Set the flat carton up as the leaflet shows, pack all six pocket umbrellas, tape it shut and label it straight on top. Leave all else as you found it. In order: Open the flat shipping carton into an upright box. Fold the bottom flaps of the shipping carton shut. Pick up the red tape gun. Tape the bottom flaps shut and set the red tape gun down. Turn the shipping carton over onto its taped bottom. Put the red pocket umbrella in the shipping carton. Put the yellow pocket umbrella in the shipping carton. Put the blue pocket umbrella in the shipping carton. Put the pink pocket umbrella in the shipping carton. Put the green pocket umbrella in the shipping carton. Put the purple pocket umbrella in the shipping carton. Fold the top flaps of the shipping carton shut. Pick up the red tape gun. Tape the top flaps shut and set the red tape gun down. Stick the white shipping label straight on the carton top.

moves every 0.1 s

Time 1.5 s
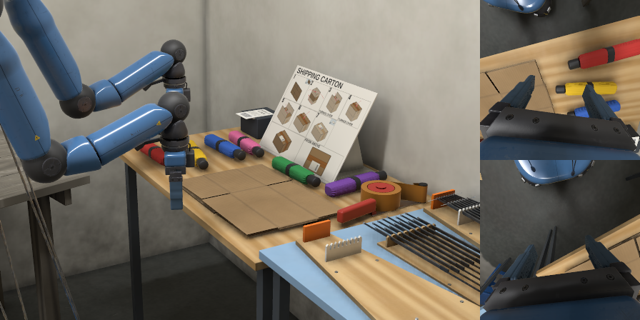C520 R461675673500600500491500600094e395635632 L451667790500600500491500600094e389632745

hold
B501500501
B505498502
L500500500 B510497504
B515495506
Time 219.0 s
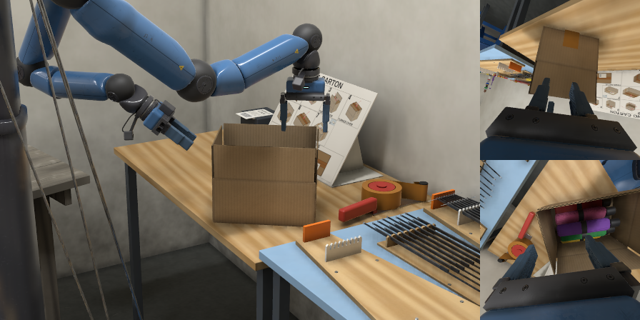C520 R541642710500600500401500510094e474600669 L468654719578562492510500600040e354616764

R499520500 L520509498
R496520501 L524509498
R491517501 L526508498500501500500
R484513502 L525506498
R480509502 L524504497
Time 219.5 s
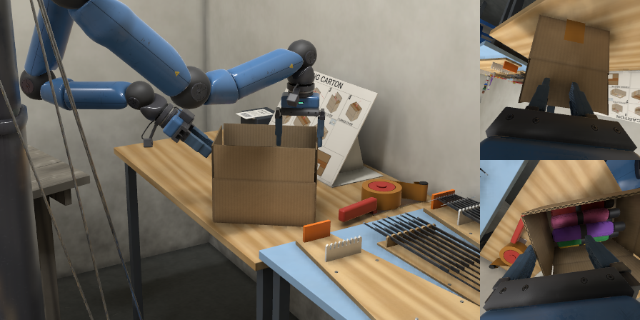C520 R537653711500600500401500510094e470604667 L482659718578562492511500599040e362622753

R478507502 L523502497
R478508502 L524501497
R480510502 L525500497
R482511502 L525500497
R483513502 L523504497
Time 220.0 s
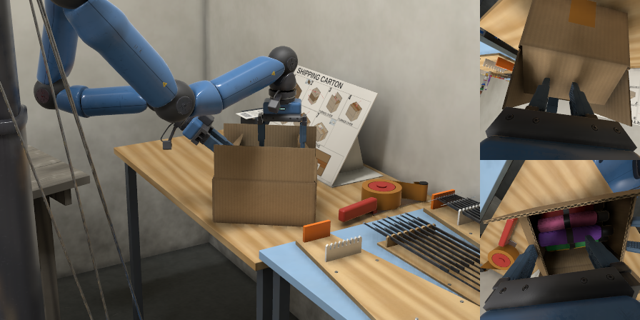C520 R526657712501600500401501510094e461611665 L494661717578562492511500599040e373627747

R483515502 L521507497
R485518501 L515513498
R486522501 L510517499
R489523501 L507516499
R492522501 L504513500
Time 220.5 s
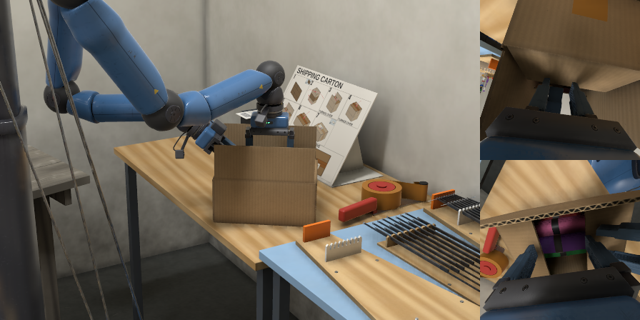C520 R519667713501600500401501510094e455615663 L502667716578562492511500599040e380629744

R495516500 L502509500
R496511500
R498506500500501501500 L499503500
hold
R499502500 L500500500
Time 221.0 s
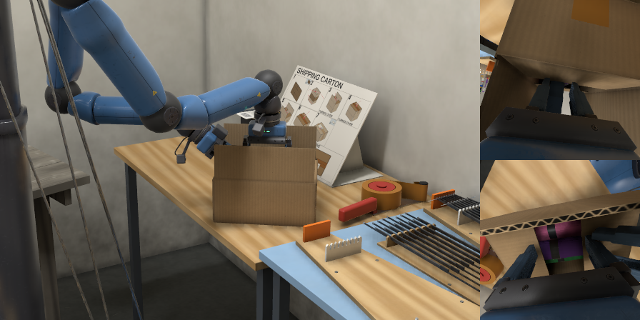C520 R517672713501600500401501511094e454616663 L502669716578562492511500599040e380629744

hold
L500499500
L499495500
L496489500500500500495
L489480500
L480475503
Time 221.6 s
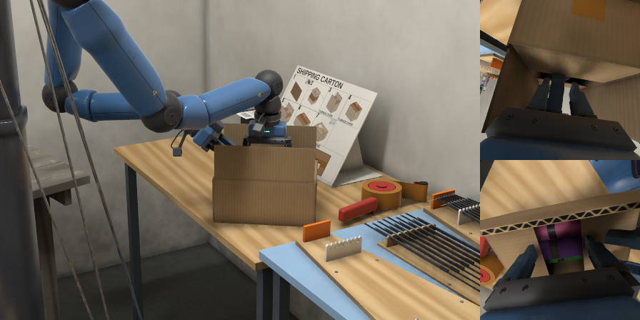C520 R517672713500600500401500511094e455616663 L499663716578562492511500599036e378628745

L472477511499501499500
L466482518499501498500
L465490528500500497500
L468496535500500496500
L479498537499500495500
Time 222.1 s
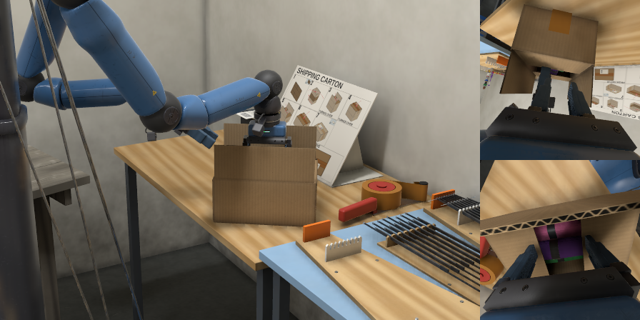C520 R517672713501600500401501511094e454616663 L482656728580559490512500599035e356620744

L491496537498500495500
L507495535498500495500
L521495530498500495500
L527500520499500496500
L527507509499500498465
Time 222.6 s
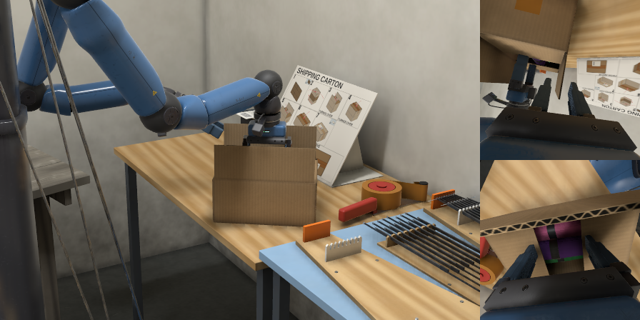C520 R517672713500600500401500511094e454616663 L489655745586550488512503599035e361622727

L522510502
L516509498
L508505498
L503502499
L501500500501500500500
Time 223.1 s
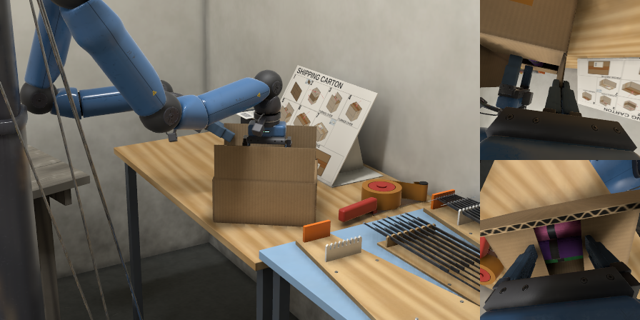C520 R517672713501600500401501511094e454616663 L495659745586550488512503599007e367625730

hold
L500500498505500499500
L500501496510500499500
L500502493515500499500
L499503491520500498500
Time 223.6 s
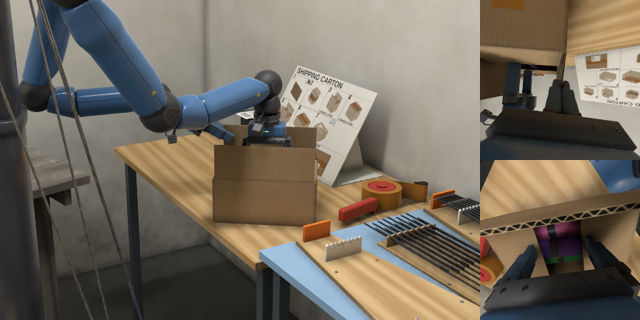C520 R517672713501600500401501511094e454616663 L494659743587550498512484598007e365624734

L499504490521500498500
L499505490521500498500
R500500500 L499506490521501498500
R500496500 L499507491521501498500
R499488500 L499508491521500498500
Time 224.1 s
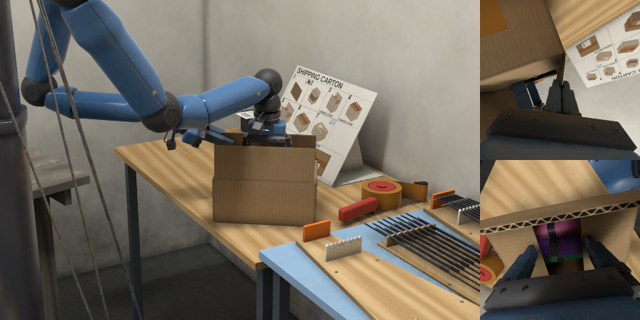C520 R517670713500600500401500511094e454616663 L494660738589542516510446584007e364624745

R499475501500501500500 L499509492522500497500
R501465501501505500486 L499510492523500497500
R502463500503513498500 L499511493522500498500
R503468497504522496500 L499510495520500498500
R504474495505531496500 L500508496516500499500
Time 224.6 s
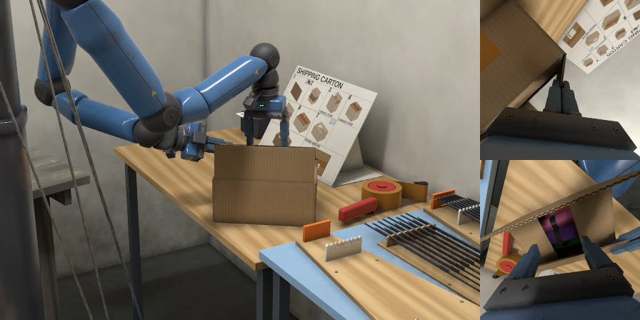C520 R518653712505600504407503536080e454616663 L494663734591528530507417556007e371626752

R504478495506537497500 L500507498511500499500
R504481495507539497500
R504482493508540498500 L500504500502499500500
R504485490509539499500
R503489487509539499500
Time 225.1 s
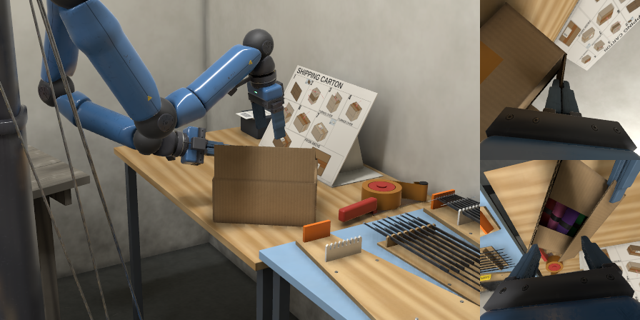C520 R519643708516598512457496590080e452619659 L493664733591524532505413550007e374626752

R501494481508538501500 L500502501500500501500
R499502479506535503500
R498514483502529505500
R498524492499520507500
R499529503498510507500
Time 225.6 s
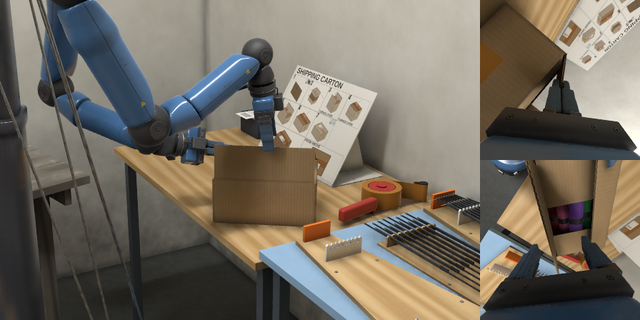C520 R519649700513599509510490599080e449622654 L493664733591525532506414550007e373626752

R501528513497503506500
R501519519497500506500
R502511522497500506500
R502509523496500505500
R501511523497500504500
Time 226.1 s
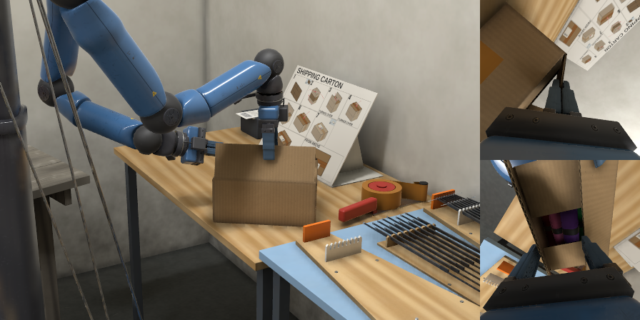C520 R520658710503600501512499599081e455616662 L493664733591525532506413550007e373626752

R501513523499500503500
R501514520500500502500
R501512514
R500509509
hold
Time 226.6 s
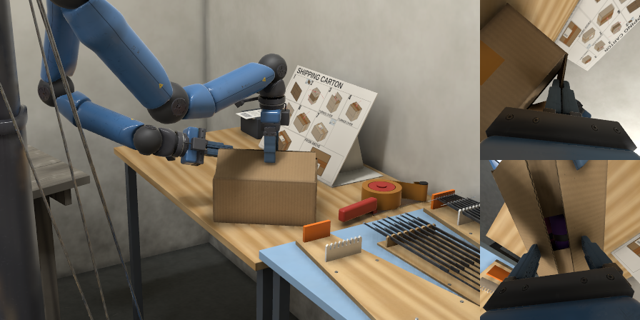C520 R520662717501600499512501599081e458612667 L493665733591525532506413550007e374626752

hold
hold
R499504502 L500500501500500500515
hold
R500504503
hold
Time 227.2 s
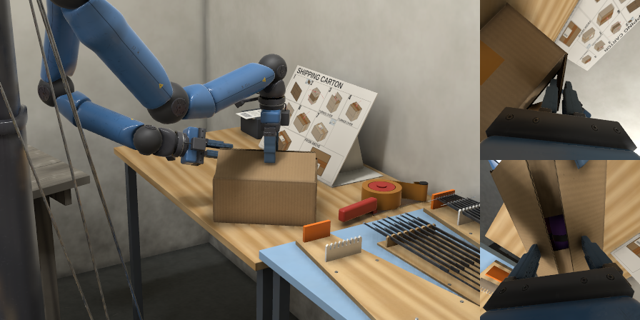C520 R520663717501600500512500599081e459612667 L493665733591525532506413550015e374626752

R499504502
L501501501
hold
R499505502
hold
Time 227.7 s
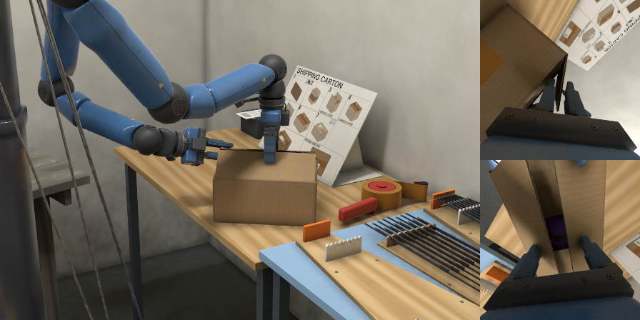C520 R520663717501600500512500599081e458612667 L493665733591525532506413550022e374626752

L498500500
L494499499
L487497496501500500500
R499506502500500501485 L481494494502500500500
R499509501 L478490495502500500500
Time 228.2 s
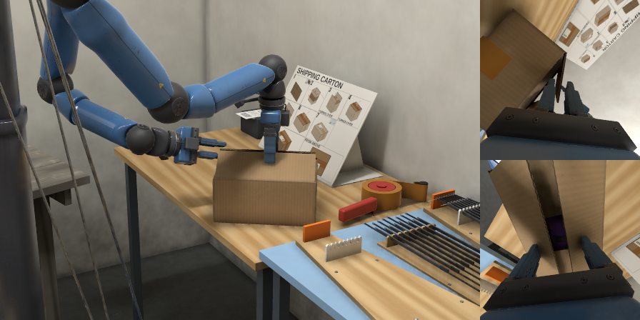C520 R520663718501600500512500599081e459612668 L489664732591524533506413549022e372625756

R499512501 L481486499
R498517500 L489482504501500500500
R498521499 L495482507
R499518498 L498484508
R499515498 L500487506
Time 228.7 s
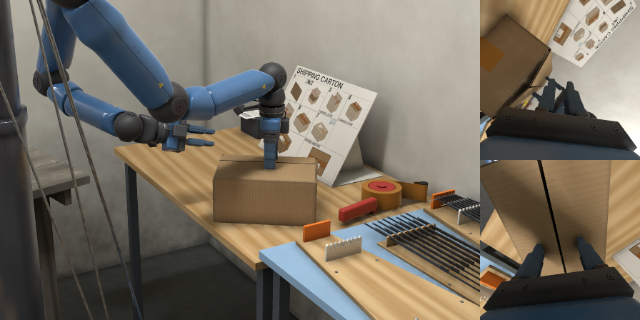C520 R520669718500600500512500599065e458612668 L481654733591524533506412547022e367622763

R499511498 L501493504
hold
hold
L501500500
R499506498
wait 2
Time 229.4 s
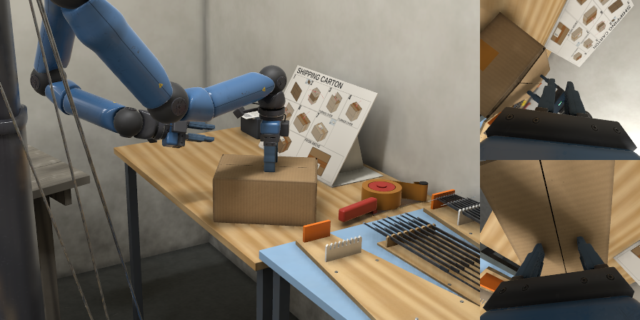C520 R520670718500600500512500599065e458612667 L481652734591524533506412547022e366622763

L502500500
hold
hold
R499501498
R499495498
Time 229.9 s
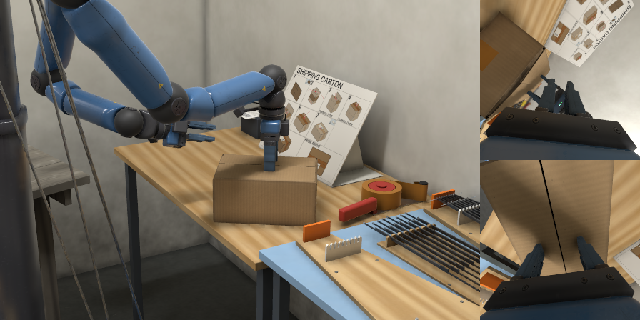C520 R520669718500600500512500599066e458612667 L482652734591524533506412547022e366622762

R499484498
R499473498
R500463498
R503457496501500498486
R510460488503500495500
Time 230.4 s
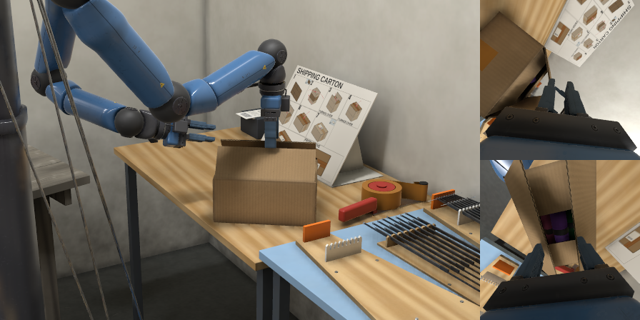C520 R521651717502600501512498599065e459612668 L482652734591524533506412547022e366622762

R515469477505500492500
R518482462504501493500
R518495450502501495500
R516504444501501497500 L500500499
R512509442
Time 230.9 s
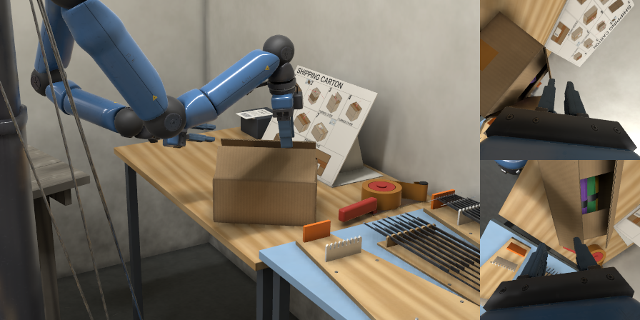C520 R530645695512599507513492599052e458617655 L482652734591524533506412547022e366622762

R509511442500501500500
R507513442499502501500
R506513442498502502500
R505513442498501502500
R504513441498502503500
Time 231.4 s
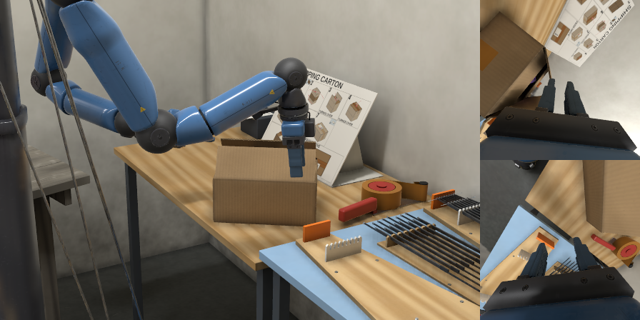C520 R534652663510599505516493599052e455621642 L482652734591524533506412547022e366622762

R503513441497502504500
R502513442497502504500
R501511442498502504500
R500509444498501505500
R499508449497501505500
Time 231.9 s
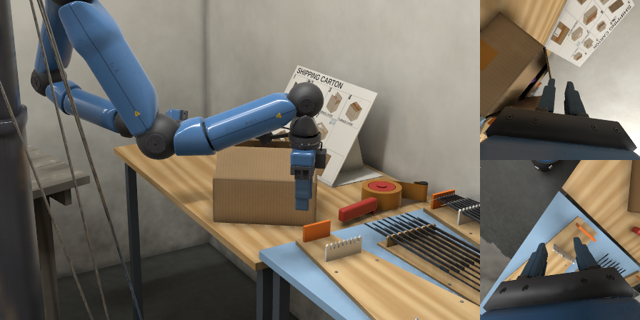C520 R535659627501600501519499598052e457621631 L482652734591524533506412547022e366622762

R500506462498501503500
R500504476499501502500
R500501489
R500500497
R500499500499500500500
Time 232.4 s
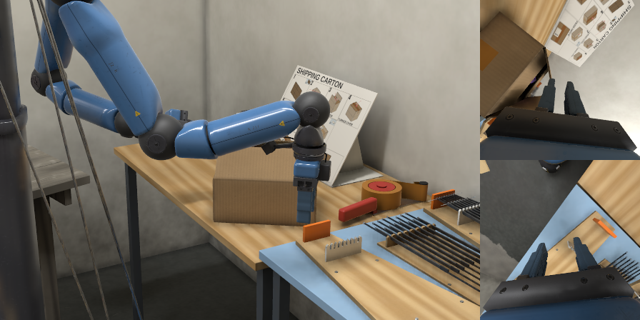C520 R535661618498600500521501598052e459620627 L482652734591524533506412547022e366622762

hold
hold
R500500500 B501500505
B504500515
B507500526
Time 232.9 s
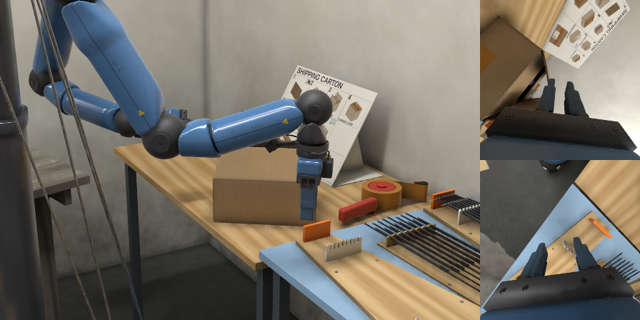C520 R538661622498600499517501598052e460620629 L481652737590524536504412547022e366622762

B510500535
B512500544
B514499552
B516499560
B518500566
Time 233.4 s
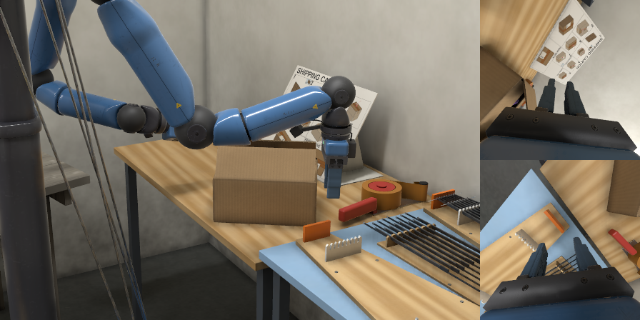C520 R552661650498600499500501600052e476620645 L477652754583524551496412547022e358622758

B519501571
B520500574
B521500576
B521500577
B521500577
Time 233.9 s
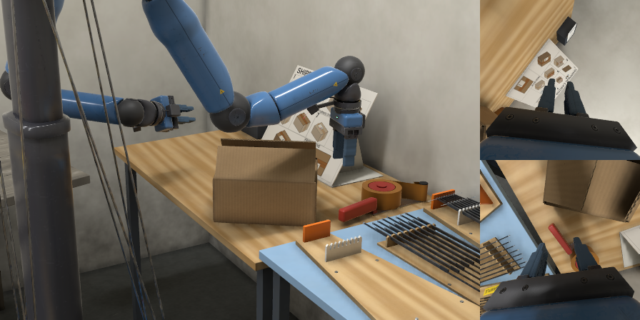C520 R566661708498600498469501595052e494620675 L462653782562524575482412543022e348622750

B520500574
B519500571
B518500566
B516500560
B514500552
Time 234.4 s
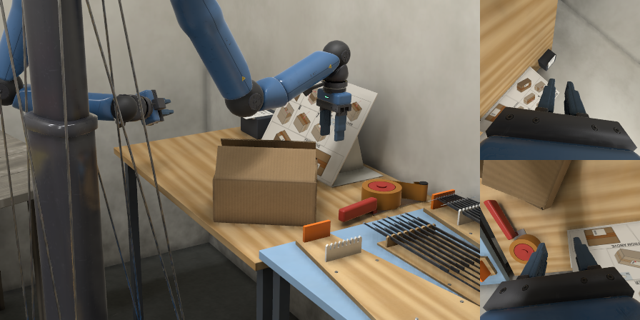C520 R564661752499600498447501585052e502620706 L445653799543524587472412538022e342622740

B512500544
B510500536
B507500526
B504500515
hold
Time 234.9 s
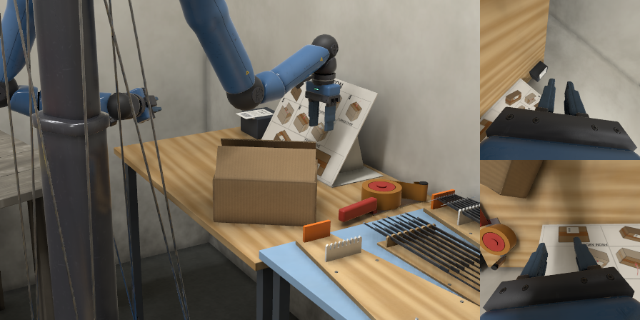C520 R558661775499600498437501578052e503620721 L435653807532524592467412534022e340622735

hold
hold
hold
L500500500
hold
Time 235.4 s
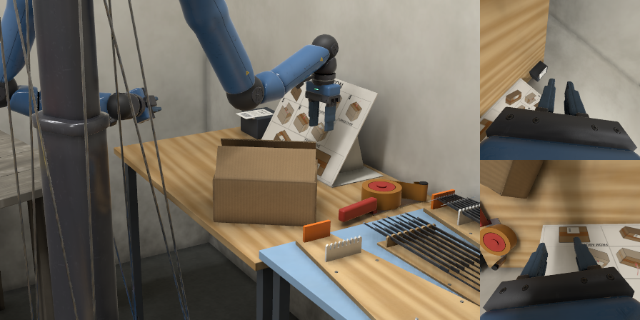C520 R558661774499600498437501578052e503620721 L435652806532524592468412534022e340622735

hold
hold
hold
R503502492499500501500
R507505484
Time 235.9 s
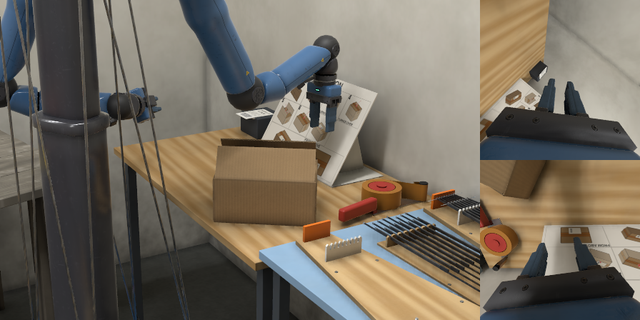C520 R559661773499600497437501578052e503620721 L435652806532524592467412534022e340622735

R513509472499500502500
R518512461498500502500
R521515453496499503500
R521515449495499505500
R521514448495500506500
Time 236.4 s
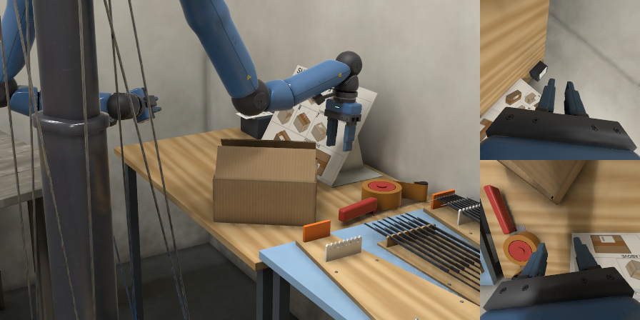C520 R570669748491599491436501577052e506621713 L435652806532524592468412534022e340622735

R520513448495500506500
R518513448494500507500
R515514447494500508500
R513515450494499508500
R511516456495499507500
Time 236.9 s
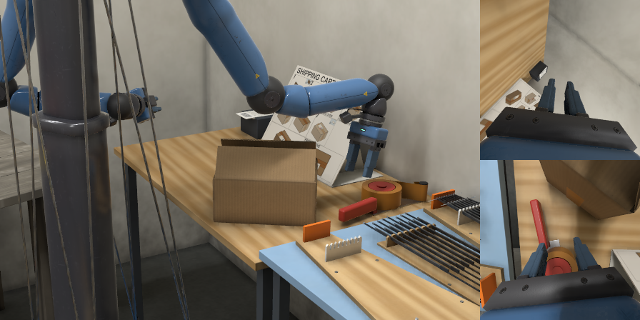C520 R579677719477595481436500577052e516618706 L435652806532524592468412534022e340622735

R508513469497500504500
R505509481498500502500
R502504492
R500501498499500500500
hold
